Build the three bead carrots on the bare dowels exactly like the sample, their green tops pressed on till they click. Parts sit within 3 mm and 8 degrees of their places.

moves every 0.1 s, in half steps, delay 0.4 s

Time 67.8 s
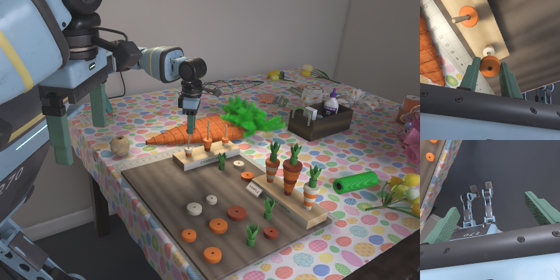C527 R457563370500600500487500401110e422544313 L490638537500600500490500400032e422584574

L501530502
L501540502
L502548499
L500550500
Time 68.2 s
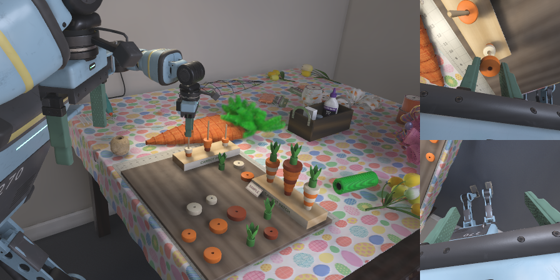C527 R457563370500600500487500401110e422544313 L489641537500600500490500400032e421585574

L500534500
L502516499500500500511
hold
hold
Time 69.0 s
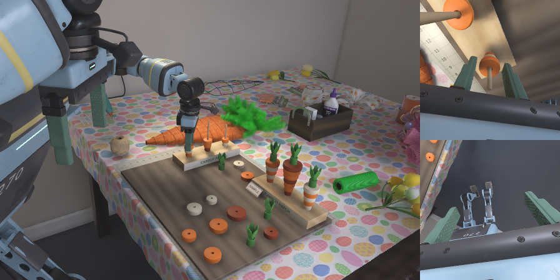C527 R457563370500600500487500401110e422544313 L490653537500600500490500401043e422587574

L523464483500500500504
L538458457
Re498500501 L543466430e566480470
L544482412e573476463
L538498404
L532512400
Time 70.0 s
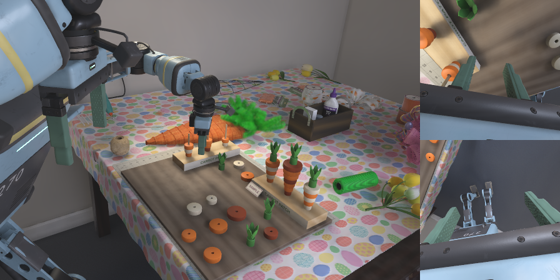C527 R457563370500600500487500401110e422544313 L503646512500600500490500401047e444582562

L518540413
L513538433
L508534455
L504520479
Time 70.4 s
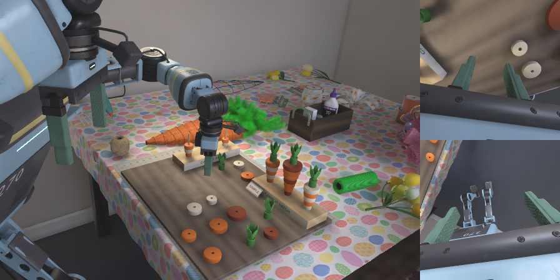C527 R457563370500600500487500401110e422544313 L508653490500600500490500401047e459584549

hold
hold
hold
hold
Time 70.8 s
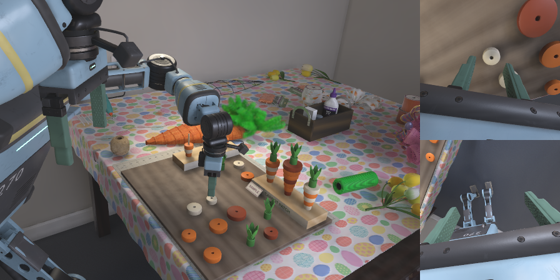C527 R457563370499600500487500401110e422544313 L510660480500600500490500401047e465587540

hold
L502518499
L502534499
L500538500
L500532500
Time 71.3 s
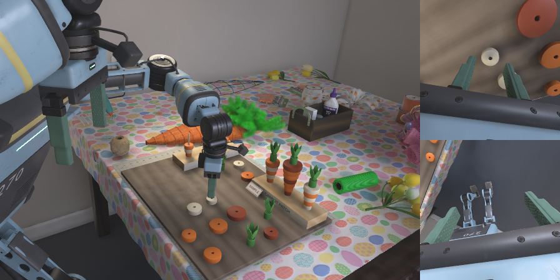C527 R457563370500600500487500401110e422544313 L510660480500600500490500401047e465587541

L500522500
L501512502
hold
L500500500
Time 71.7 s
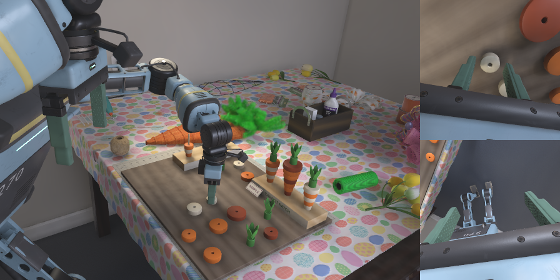C527 R457563370500600500487500401110e422544313 L510668480500600500490500401047e465591539

L500500500500500500476
hold
hold
hold
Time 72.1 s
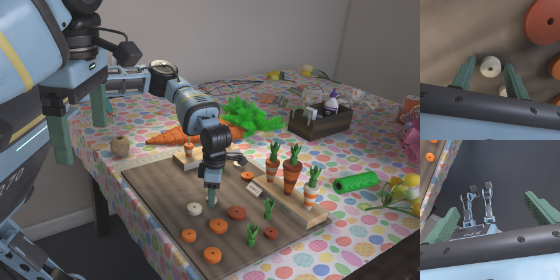C527 R457563370500600500487500401110e422544313 L510669480500600500490500401047e465591539

L501496502
L505484511e498486505
L509468525
L517458552
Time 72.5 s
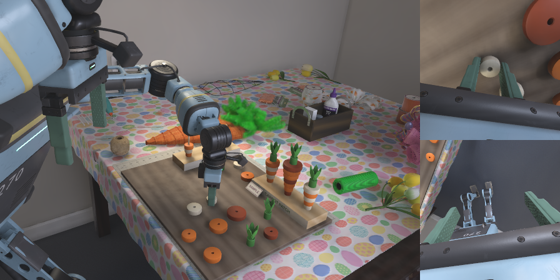C527 R457563370500600500487500401110e422544313 L510669480500600500490500401032e465591539

L523454575
L527456589
L530460590e472482535
L530464592500500500500e476480529
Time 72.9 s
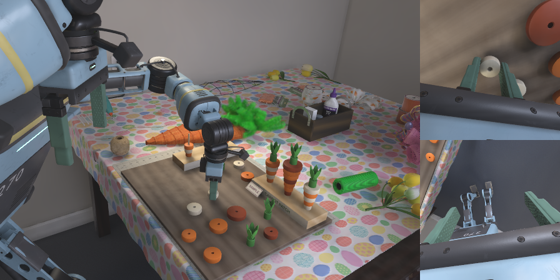C527 R457563370500600500487500401110e422544313 L512663486500600500490500401032e463588543

L529464592
L528466595
L528466595
L528468595
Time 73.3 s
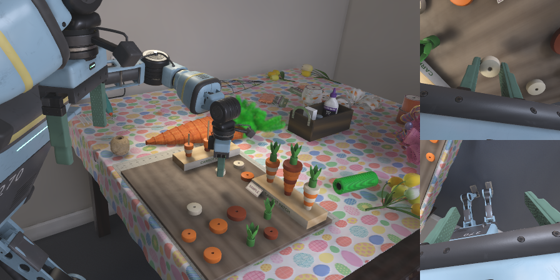C527 R457563370500600500487500401110e422544313 L518654506500600500490500401032e457584551

L526468596
L526470596e497490503
L524470597e497488499
Re502500499 L519470595e503492497
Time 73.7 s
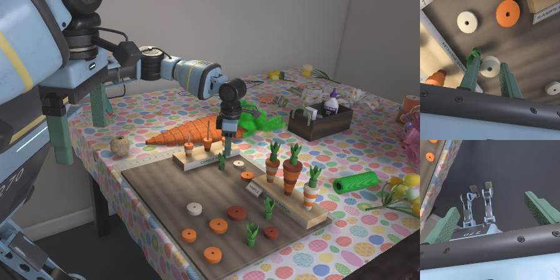C527 R457563370500600500487500401110e422544313 L524647527500600500490500401032e453583555

L514474590e506494495
L502486572e500500500
L495482548e492494506
L494492525
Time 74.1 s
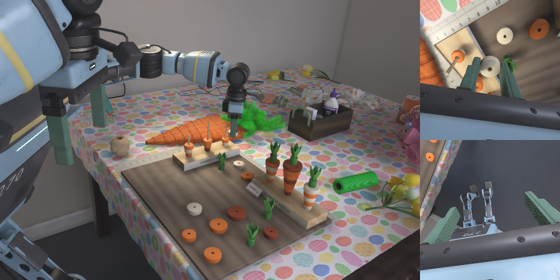C527 R457563371500600500487500401110e422544313 L530639548500600499490499401032e452581555

L497500508500500500500
hold
hold
L487500499
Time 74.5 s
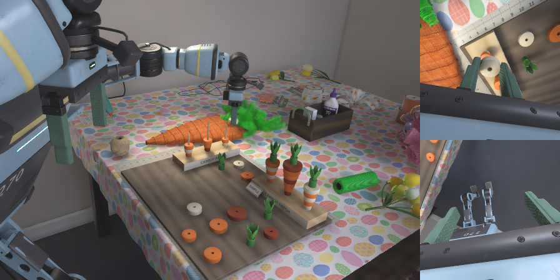C527 R457563371500600500487500401110e422544313 L529636559500600500490500401032e452581556

L474502501
L472504502
L478506501
L489510500
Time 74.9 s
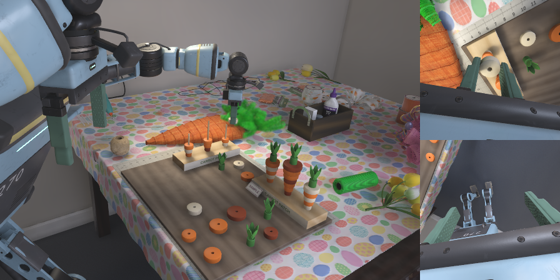C527 R457563370499600500487500401110e422545313 L528637559500600500490500401032e451581557

L497512499
L500518500
L500522500
L500532500
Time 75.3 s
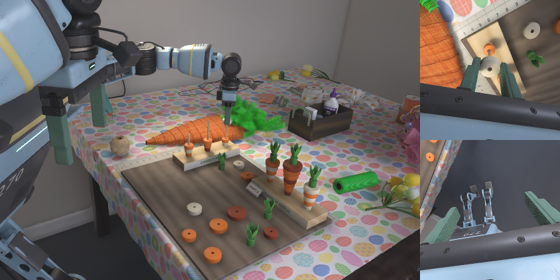C527 R457563370500600500487500401110e422545313 L524638560500600500490500401032e446582561

L500540500
L500548500
L501550502
L501534502
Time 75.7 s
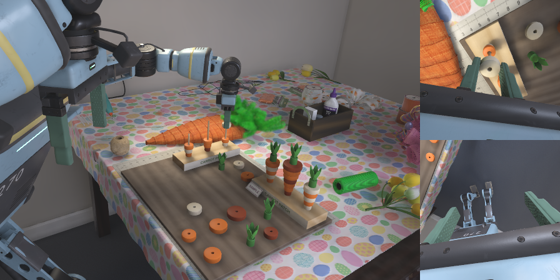C527 R457563370500600500487500401110e422545313 L524643560500600500490500401032e446583561

L500514500500500500511
L500504500
hold
hold
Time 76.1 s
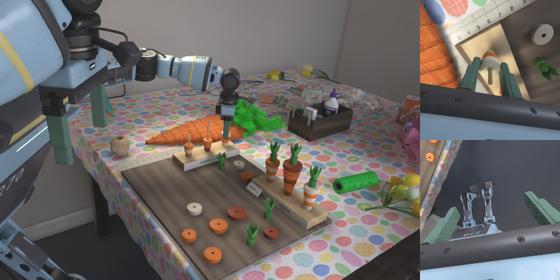C527 R457563370500600500487500401110e422545313 L524653560499600500490500401032e447587560

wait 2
L516490497
L533482491500500500510e533490472
L544482480e537488461
L544486467
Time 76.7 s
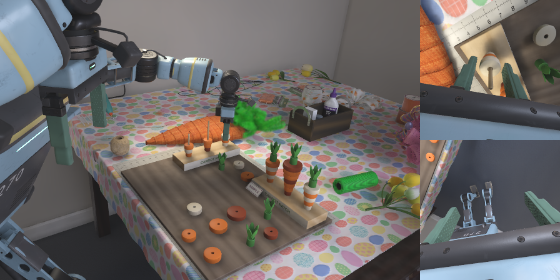C527 R457563370500600500487500401110e422545313 L524653560499600500490500401043e447587560

L534502443
L521520425
L511530418
L505536423
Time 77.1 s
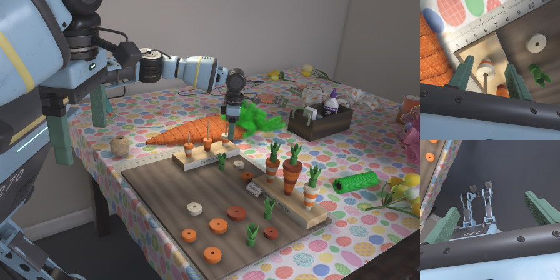C527 R457563370500600500487500401110e422544313 L531650557500600500490500401053e455586553

L503538444
L501532464
L500518485
L500504496
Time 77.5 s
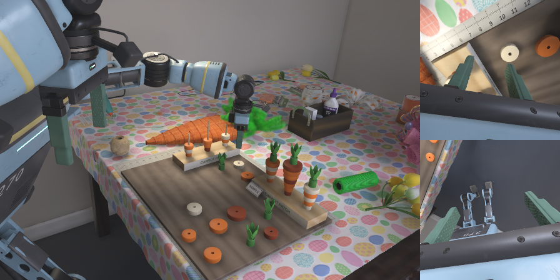C527 R457563370500600500487500401110e422544313 L535655541499600500490500401053e459588548

hold
hold
L500518500e503502497
L500536500e504510494
